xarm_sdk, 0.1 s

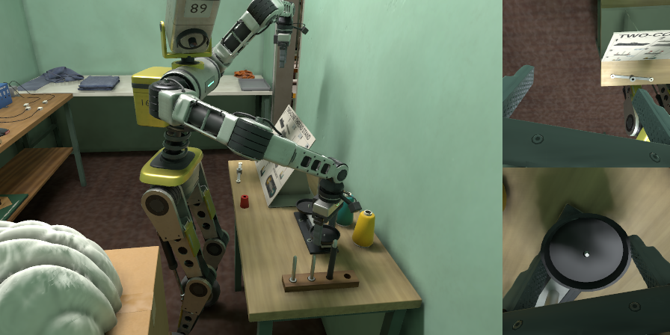R 513 -224 61, 0 0 -100, -47 -88 0, 88. L 313 463 436, 0 0 -100, 0 -100 0, 110. Base. Camera 412 -1095 689, -13 89 -44, 99 16 2
right.set_servo_cartesian([512.7, -223.9, 61.2, 179.9, 0.0, -28.1])
right.set_gripper_position(682)
left.set_servo_cartesian([312.9, 462.7, 436.3, -180.0, 0.0, 0.0])
left.set_gripper_position(850)
base.move(0.0, 0.0, 0.0)

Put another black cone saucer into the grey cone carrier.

right.set_servo_cartesian([512.5, -223.9, 50.3, 179.9, 0.0, -28.1])
right.set_gripper_position(664)
left.set_servo_cartesian([313.0, 462.8, 436.2, -180.0, 0.0, 0.0])
